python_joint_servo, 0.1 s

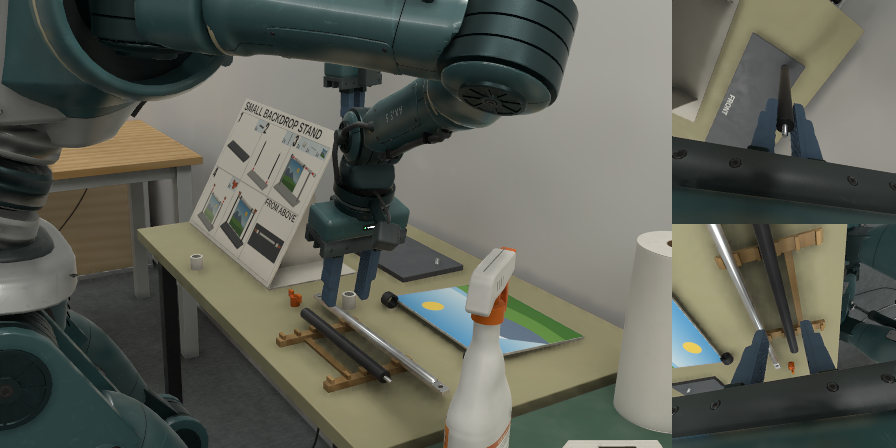R joints 85 57 -119 131 -113 54 -10, 297 -160 90, 1 25 -97, -100 1 0, 36. L joints 86 38 -92 59 90 -85 -51, 590 313 187, 0 0 -100, 95 30 0, 15. Torso joints 348. Base. Camera -161 -911 465, 48 82 -31, 86 -50 2
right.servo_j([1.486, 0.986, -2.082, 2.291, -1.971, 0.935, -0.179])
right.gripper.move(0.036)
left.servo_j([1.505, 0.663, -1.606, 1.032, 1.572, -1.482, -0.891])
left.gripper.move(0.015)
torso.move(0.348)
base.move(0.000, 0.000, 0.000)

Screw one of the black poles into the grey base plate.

right.servo_j([1.486, 0.985, -2.081, 2.290, -1.969, 0.935, -0.179])
left.servo_j([1.495, 0.660, -1.587, 1.024, 1.557, -1.490, -1.271])
left.gripper.move(0.010)
